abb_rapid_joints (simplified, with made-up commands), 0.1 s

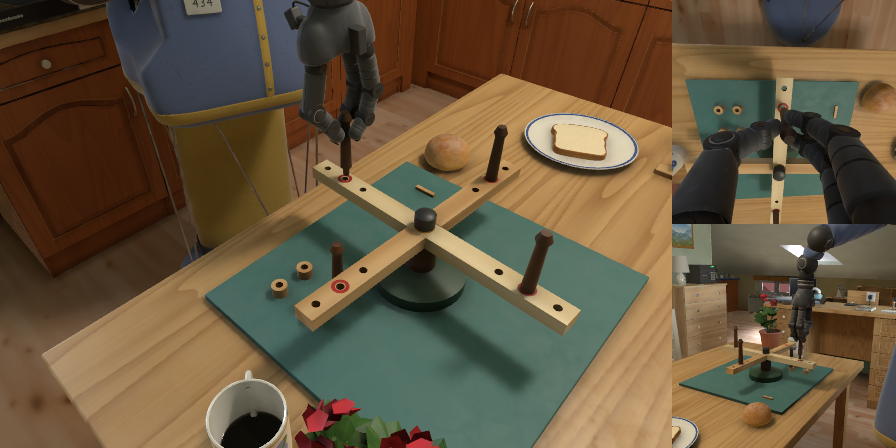R joints 130 19 -110 122 -61 28 85, 571 52 206, 0 6 -100, -34 94 6, 1, tips 0 -13 176, 15 10 178, -15 10 178. Torso joints 513. Camera 1164 -199 577, -70 28 -65, 39 92 -2
MoveAbsJ [129.8,18.6,-109.6,122.1,-60.6,27.7,85.1], v10, fine, tool0;
g_MoveTo 0.9;
Set_thumb [0.0,-13.2,176.1];
Set_index [15.2,10.1,177.9];
Set_middle [-15.2,10.2,177.8];
Set_torso [512.9];

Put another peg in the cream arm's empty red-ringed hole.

MoveAbsJ [129.7,18.8,-109.7,122.1,-60.6,27.5,85.0], v10, fine, tool0;
g_MoveTo 0.3;
Set_thumb [0.0,-10.3,174.9];
Set_index [15.2,7.1,176.5];
Set_middle [-15.2,8.0,176.8];
